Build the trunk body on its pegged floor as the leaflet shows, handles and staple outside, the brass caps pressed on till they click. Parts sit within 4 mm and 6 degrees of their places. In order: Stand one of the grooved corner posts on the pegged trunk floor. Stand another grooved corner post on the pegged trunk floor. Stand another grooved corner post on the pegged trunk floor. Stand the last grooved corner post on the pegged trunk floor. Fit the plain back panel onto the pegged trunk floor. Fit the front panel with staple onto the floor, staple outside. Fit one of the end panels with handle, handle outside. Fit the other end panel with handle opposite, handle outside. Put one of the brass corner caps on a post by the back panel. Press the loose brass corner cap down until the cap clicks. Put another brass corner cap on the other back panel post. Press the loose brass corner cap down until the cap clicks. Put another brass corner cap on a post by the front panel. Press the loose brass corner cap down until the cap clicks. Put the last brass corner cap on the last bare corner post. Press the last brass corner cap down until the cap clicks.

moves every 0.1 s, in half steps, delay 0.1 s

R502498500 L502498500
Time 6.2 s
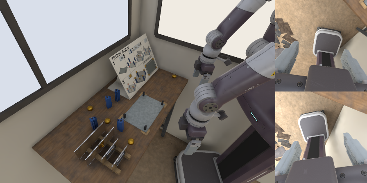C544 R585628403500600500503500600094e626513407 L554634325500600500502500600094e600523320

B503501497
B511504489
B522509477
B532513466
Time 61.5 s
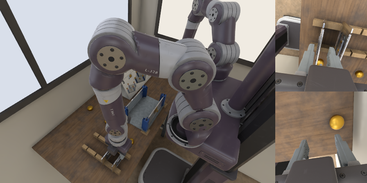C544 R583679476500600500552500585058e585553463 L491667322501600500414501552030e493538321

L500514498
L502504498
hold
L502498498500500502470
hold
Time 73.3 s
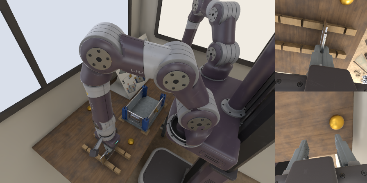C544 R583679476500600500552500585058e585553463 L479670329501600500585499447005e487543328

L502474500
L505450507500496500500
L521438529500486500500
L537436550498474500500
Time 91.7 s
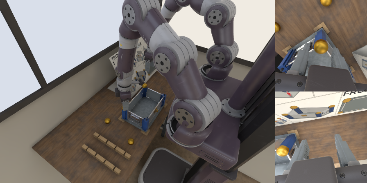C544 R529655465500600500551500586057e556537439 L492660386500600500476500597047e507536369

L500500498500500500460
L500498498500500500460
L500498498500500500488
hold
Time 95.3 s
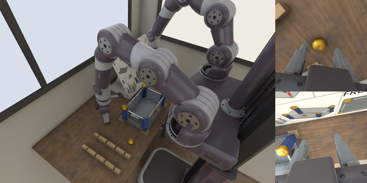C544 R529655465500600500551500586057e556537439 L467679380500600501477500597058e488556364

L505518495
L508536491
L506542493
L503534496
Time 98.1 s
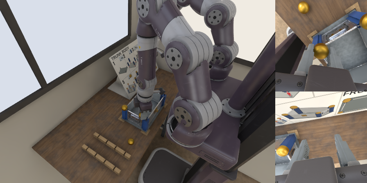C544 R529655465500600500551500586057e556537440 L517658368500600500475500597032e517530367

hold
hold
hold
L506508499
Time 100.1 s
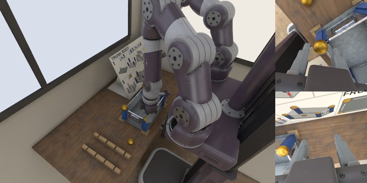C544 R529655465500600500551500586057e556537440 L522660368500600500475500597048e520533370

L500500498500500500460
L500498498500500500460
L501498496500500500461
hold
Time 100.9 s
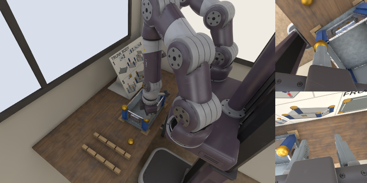C544 R529655465500600500551500586057e556537440 L522661368500600500475500597000e520533371

L502516498
L500518500
L500520500
hold
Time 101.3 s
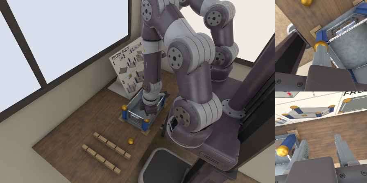C544 R529655465500600500551500586057e556537440 L522661368500600500475500597000e520534371

hold
L500504498
L499488496
L490476488
L481474476500500500540
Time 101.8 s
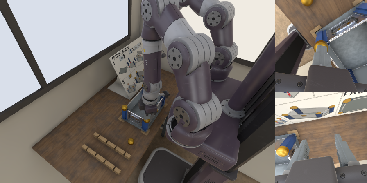C544 R529655465500600500551500586057e556537440 L522661368500600500475500597000e520533370

L463496460500500500540
L448522446500502500540
L444548446500502502530
L449562451
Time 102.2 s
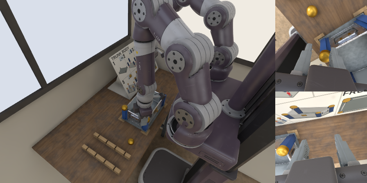C544 R529654465500600500551500586057e556537440 L514660360501600500476500597040e511533363

L456568454
L463566460
L473554472500502502500
L485538483
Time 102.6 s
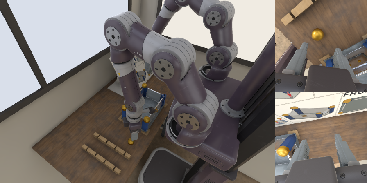C544 R529655465500600500551500586057e556537440 L504674351500600500476500597057e494547357

L495520493
hold
hold
hold
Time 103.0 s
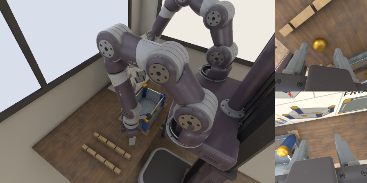C544 R529655465500600500551500586057e556537440 L502679349500600500477500597057e490553356

L503518496
L505538495
L505542497
L502534498
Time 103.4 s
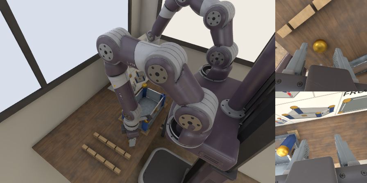C544 R529655465500600500551500586057e556537440 L503683348500600500477500597057e488558356

L502518498
hold
hold
L500500498500498500460
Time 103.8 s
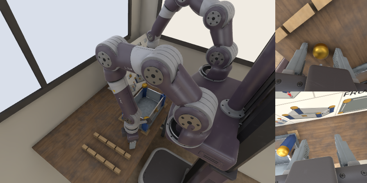C544 R529655465500600500551500586057e556537440 L503688348500600500477500597057e487563357

L500500500500498500460
L500498500500500500460
L502498498500502500490
L502496498500500500490
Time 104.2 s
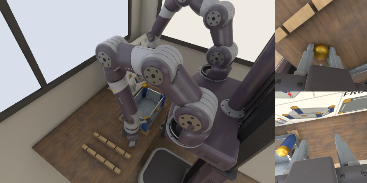C544 R529655465500600500551500586057e556537440 L503688348500600500476500597032e487563357

L504478503500500500490
L508454510
L518432522
L528420534
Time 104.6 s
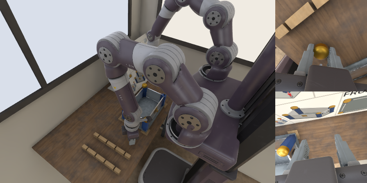C544 R529655465500600500551500586057e556537440 L503684349500600500477500597032e489558358

L532414543
L535416548
L538420553
L541432559
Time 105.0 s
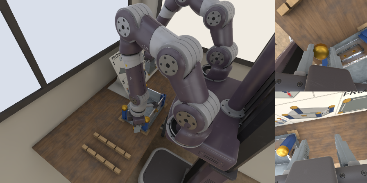C544 R529655465500600500551500586057e556537440 L508668357499600500477500597032e505539363

L549456571500498498500
L555482581
L556496585
L556500587
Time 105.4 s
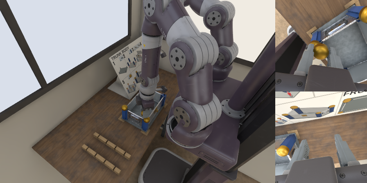C544 R529655465500600500551500586057e556537440 L520657373500600499476501597032e523529368

L557500589
L557498589
L558498587
L560500586
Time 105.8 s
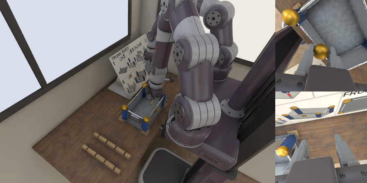C544 R529655466500600500551500586057e556537440 L532657392500600499476501597032e535531377

L558500585502498498500
L553502578
L541502559
L530500541
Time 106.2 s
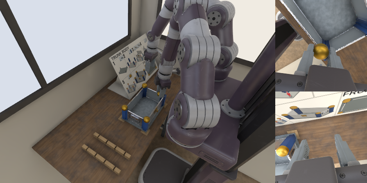C544 R529655466500600500551500586057e556537440 L544657409500600499475501597032e545535383

L516500520
L505498505
hold
hold
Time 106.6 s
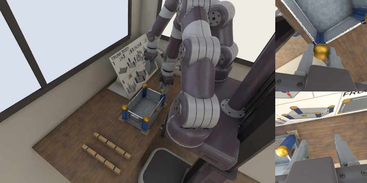C544 R529655465500600500551500586057e556537440 L548658415500600500475500597032e548537384

hold
hold
L501500496
hold
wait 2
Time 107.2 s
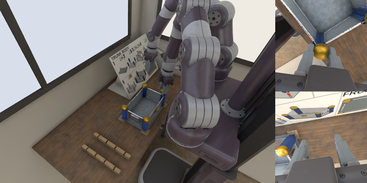C544 R529655465500600500551500586057e556537440 L547658415500600500475500597032e548537384

L509508496
L515518497
L517524497
L515524497
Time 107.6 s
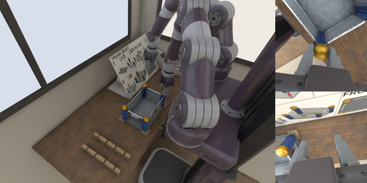C544 R529655465500600500551500586057e556537440 L549661415500600499475501597032e549538385

L509520498
L503516496
L500510498
L500504498500500500516
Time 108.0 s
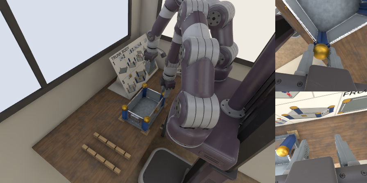C544 R529655465500600500551500586057e556537440 L551665415500600500475501597032e550542388

hold
L501496496
L500492498
L500486498
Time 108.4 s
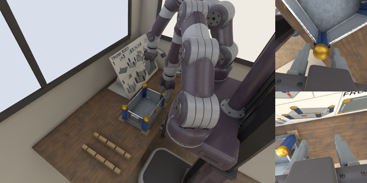C544 R529655465500600500551500586057e556537440 L551665415500600499475501597048e550543388

L500478498
L501472496
L501480496
hold
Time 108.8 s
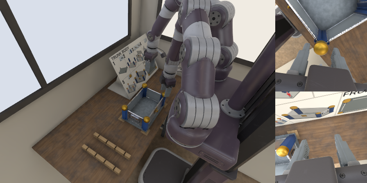C544 R529655465500600500551500586057e556537440 L551661415500600500475501597048e550539386

hold
L500498498500500500460
L500498498502500500460
L500498498502500500460
L501498496500500500488
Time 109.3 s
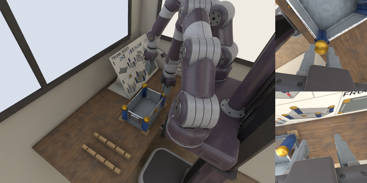C544 R529655466500600500551500586057e556537440 L551660415500600499475501597027e550539386

hold
L500506498
L502512498
L502512498
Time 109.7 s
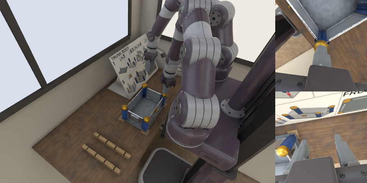C544 R529655465500600500551500586057e556537440 L551661415500600500475500597000e550539386

L501516496
L499520496
L499520496
hold
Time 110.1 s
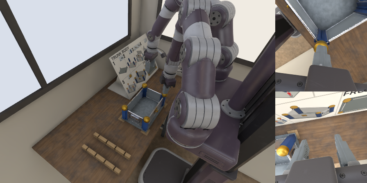C544 R529655465500600500551500586057e556537440 L551661415500600500475500597000e550540386

hold
L501504496
L499488496
L498470491
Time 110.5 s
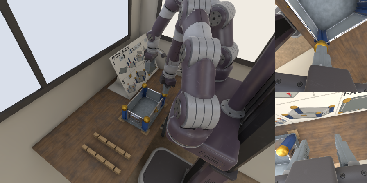C544 R529655465500600500551500586057e556537440 L551661415500600500475500597000e550540386

L493454482502500502540
L486440469502500502540
L478432457500500500540
L473432454498500500519
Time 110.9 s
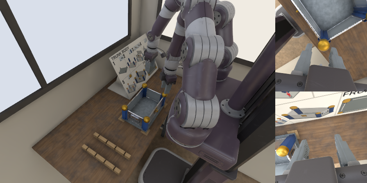C544 R529655465500600500551500586057e556537440 L549651411499600501475499597049e549532380

L472436456
L481450465
L487466475
L493484484
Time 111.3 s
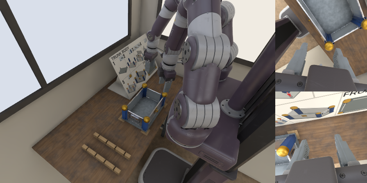C544 R529655465500600500551500586057e556537440 L544639403500600500475500597058e546521369

hold
L501498496500500500500
hold
hold
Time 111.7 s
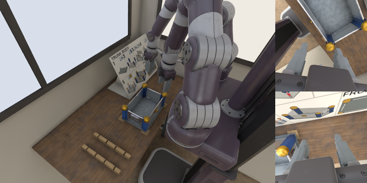C544 R529655466500600500551500586057e556537440 L543638402500600500475500597058e546520366

hold
hold
hold
hold
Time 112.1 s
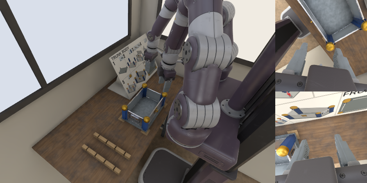C544 R529655465500600500551500586057e556537440 L543638402500600500475500597058e546520366

hold
hold
hold
hold
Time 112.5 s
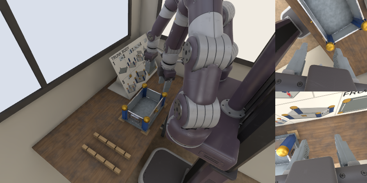C544 R529655465500600500551500586057e556537440 L543638402500600500475500597058e546520366

done
